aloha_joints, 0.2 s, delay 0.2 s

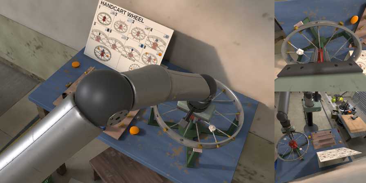R joints 34 46 10 79 0 41 -29, 647 -290 162, 28 0 -96, -1 100 0, 14. Torso joints 550. Camera 37 -334 916, 61 26 -75, 48 -87 9
[0.597, 0.807, 0.175, 1.371, 0.005, 0.724, -0.499, 0.13, 0.550]

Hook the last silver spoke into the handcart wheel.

[0.552, 0.744, 0.168, 1.416, 0.004, 0.752, -0.448, 0.13, 0.550]
